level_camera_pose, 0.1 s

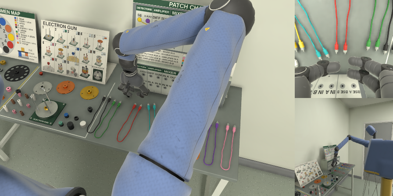R -64 898 811, 7 98 16, -93 0 38, 14, tips 0 -19 159, 15 18 160, -15 18 160. Base. Camera 1843, 0 75 66, 100 0 0
R484725453507598516407500538014t500500500i500500500m500500500 B500500500

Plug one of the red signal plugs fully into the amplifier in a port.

R482731450510598514407504537014
